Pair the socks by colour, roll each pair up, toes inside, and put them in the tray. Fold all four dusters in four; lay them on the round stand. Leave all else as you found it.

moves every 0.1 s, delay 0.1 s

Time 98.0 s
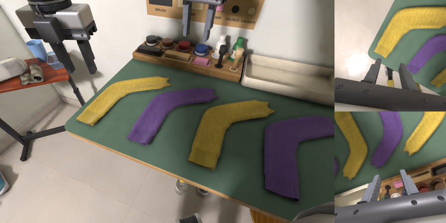C548 R516548361501600500417501556046e567491311 L449555333500600500600500493042e401511280 E485548

R478512507500516500500e480510508 L493508499500506500500
R478513507500516500500 L494509499500506500500
R479514506500515500500 L494510500499506501500
R481513505501515500500 L494509500500506501500
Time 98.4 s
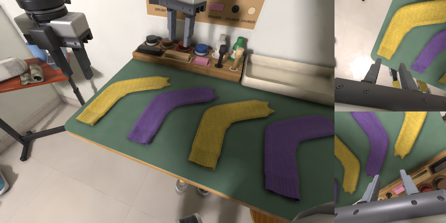C548 R506553364500600499433501574046e557494314 L446558333501600500598500483042e399513278 E485548

R482515505500516500500 L495510499500506500500
R483516505500516500500 L496511499500506499500
R484516504500515500500 L497512500500506500500
R486516504500515500500 L498511500500506500500
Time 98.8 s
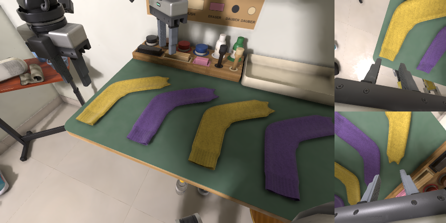C548 R497560367500600500455501589046e547499317 L443563333500600500596500473042e397516278 E485548

R487517503500516500500 L498512500500506500500
R487519503501515500500 L499514500500506500500
R488525503501510500500e492517505 L500520500500504500500
R489531502500505500500 L500527500500502500500
